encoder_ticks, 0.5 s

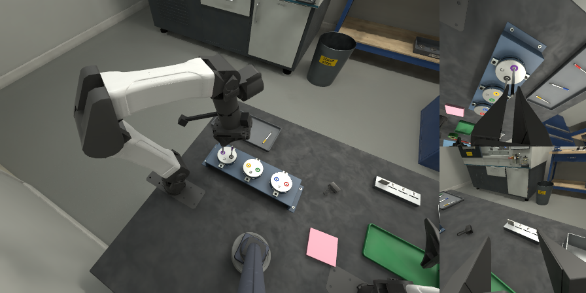R joints -65 3 143 61 18 54, 283 -368 128, 80 53 -27, 58 -81 14, 75. L joints 29 -22 122 70 80 -43, 221 211 117, 7 -24 -97, 95 30 -1, 14. Camera -99 36 633, 48 28 -83, 51 -86 0
1311,2087,3673,2737,2249,2660,75,2377,1797,3438,2843,2958,1561,14

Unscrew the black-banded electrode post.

1311,2087,3673,2737,2249,2660,75,2375,1842,3407,2987,2908,876,11
